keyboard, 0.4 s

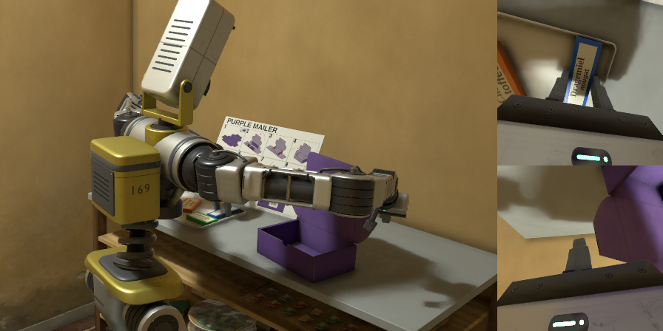R 387 592 1616, 25 67 70, -94 0 34, 0. L -51 749 2043, 17 97 19, 76 0 -65, 39. Base. Camera 768, 1 28 96, 100 -5 0

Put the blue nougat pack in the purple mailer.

L> r27 x9
